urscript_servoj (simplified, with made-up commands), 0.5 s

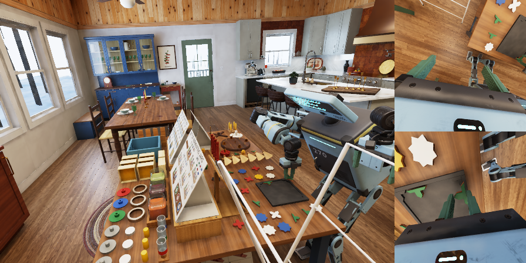R joints 139 16 -108 122 -80 71 20, 357 -29 59, -1 -1 -100, -99 16 0, 29. L joints 31 124 26 111 132 -98 32, 364 380 322, 0 0 -100, 0 -100 0, 110. Torso joints 358. Base. Camera 1159 812 763, -27 -90 -35, -95 31 -6
right: servoj([2.4301, 0.2853, -1.8794, 2.1302, -1.3983, 1.2401, 0.3527])
right: rq_move(188)
left: servoj([0.5473, 2.1652, 0.4493, 1.9410, 2.2953, -1.7160, 0.5620])
left: rq_move(0)
set_torso([0.358])
set_base([0.000, 0.000, 0.0000])

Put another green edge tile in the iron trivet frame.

right: servoj([2.4023, 0.2153, -1.9019, 2.0603, -1.4179, 1.2097, 0.3413])
right: rq_move(194)
left: servoj([0.5470, 2.1635, 0.4484, 1.9420, 2.2946, -1.7150, 0.5621])
